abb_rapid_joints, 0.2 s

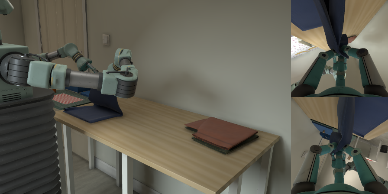R joints 77 41 -66 99 -102 68 54, 571 -60 211, 24 73 -64, -94 33 2, 1, tips 0 -14 146, 2 4 147, -7 2 148. L joints 74 40 -61 98 -105 72 52, 572 62 211, 24 -73 -64, 94 33 -2, 3, tips 0 14 147, -3 -4 144, -10 1 149. Torso joints 325. Base. Camera -354 -1181 519, 71 65 -27, 68 -73 1
T_ROB_R: MoveAbsJ [76.6,40.8,-66.3,98.9,-101.7,67.9,53.7], vmax, fine, tool0;
T_ROB_R: g_MoveTo 1.4;
T_ROB_R: Set_thumb [0.0,-14.1,145.7];
T_ROB_R: Set_index [2.0,4.1,146.9];
T_ROB_R: Set_middle [-7.1,2.1,148.3];
T_ROB_L: MoveAbsJ [73.7,39.6,-61.3,98.3,-105.0,72.4,51.8], vmax, fine, tool0;
T_ROB_L: g_MoveTo 3.1;
T_ROB_L: Set_thumb [0.0,13.9,146.7];
T_ROB_L: Set_index [-3.3,-3.7,143.7];
T_ROB_L: Set_middle [-9.8,1.0,148.8];
Set_torso [324.9];
Set_base [0.0,0.0,0.0];

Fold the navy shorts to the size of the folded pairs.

T_ROB_R: MoveAbsJ [76.1,41.1,-66.0,98.9,-101.1,67.5,51.8], vmax, fine, tool0;
T_ROB_R: g_MoveTo 40.4;
T_ROB_R: Set_thumb [0.0,13.3,127.3];
T_ROB_R: Set_index [-31.0,-18.4,111.8];
T_ROB_R: Set_middle [31.3,-18.2,111.5];
T_ROB_L: MoveAbsJ [73.4,39.8,-61.1,98.4,-104.4,72.3,50.3], vmax, fine, tool0;
T_ROB_L: g_MoveTo 41.7;
T_ROB_L: Set_thumb [0.0,-16.6,125.9];
T_ROB_L: Set_index [-29.3,17.2,114.0];
T_ROB_L: Set_middle [31.5,18.2,110.6];
Set_base [-0.2,0.0,0.0];
